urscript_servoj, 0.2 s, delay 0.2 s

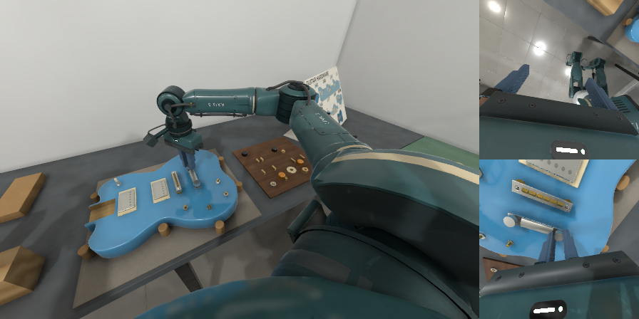R joints 94 44 -92 92 -87 90 121, 503 -218 68, 0 0 -100, 95 30 1, 17. L joints 19 137 7 107 142 -100 17, 280 369 339, 0 0 -100, 0 -100 0, 110. Torso joints 339. Base. Head -43 39. Camera 92 -59 420, 56 -53 -63, -69 -73 0
servoj([1.6413, 0.7643, -1.6066, 1.6080, -1.5208, 1.5764, 2.1106]) # right
rq_move(217) # right
servoj([0.3288, 2.3842, 0.1169, 1.8646, 2.4750, -1.7517, 0.2888]) # left
rq_move(0) # left
set_torso([0.339])
set_base([0.000, 0.000, 0.0000])
set_head([-0.7578, 0.6824])

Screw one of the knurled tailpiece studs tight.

servoj([1.6394, 0.7656, -1.6009, 1.6134, -1.5227, 1.5796, 2.8546]) # right
rq_move(254) # right
servoj([0.3312, 2.3832, 0.1154, 1.8658, 2.4744, -1.7520, 0.2887]) # left
set_head([-0.7567, 0.6823])
